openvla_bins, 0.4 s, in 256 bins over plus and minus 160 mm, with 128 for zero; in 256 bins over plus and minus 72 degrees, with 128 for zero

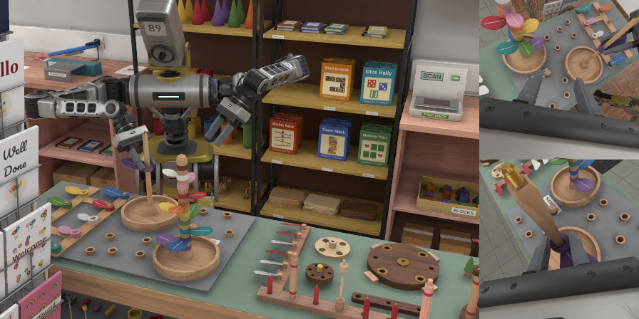R -290 16 1719, 52 84 -18, -71 31 -63, 30. L -76 -63 1627, -59 80 4, -45 -38 81, 52. Base. Camera 1800, 0 -91 -42

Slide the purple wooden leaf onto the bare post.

128 188 156 128 128 128 47 128 128 128 128 128 128 120 128 128 128
